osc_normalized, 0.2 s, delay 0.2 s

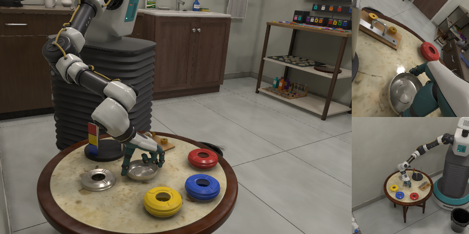R 433 -514 528, 1 2 -100, 60 80 2, 96, tips 15 -12 123, 24 102 125, 6 106 126, -10 41 64, -21 39 58. Base. Camera 775 -1247 1030, -29 88 -38, 94 34 6

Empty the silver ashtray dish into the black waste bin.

[-0.002, -0.002, 0.018, 0.000, 0.000, 0.000, -1.00, 0.000, 0.000, 0.000, 0.000, 0.000, 0.000, 0.000, 0.000, 0.000, 0.000, 0.000, 0.000, 0.000, 0.000, 0.000, 0.000, 0.000, 0.000]
